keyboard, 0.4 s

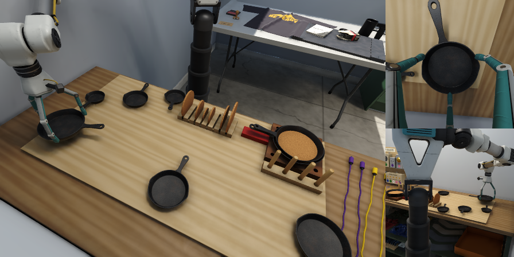R -437 526 491, 0 100 0, -74 0 -67, 145, tips 0 -78 200, 68 40 200, -68 40 200. Base. Camera 596, 4 73 68, 100 -6 0

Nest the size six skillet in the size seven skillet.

> d26 r10 w20 q16 x15
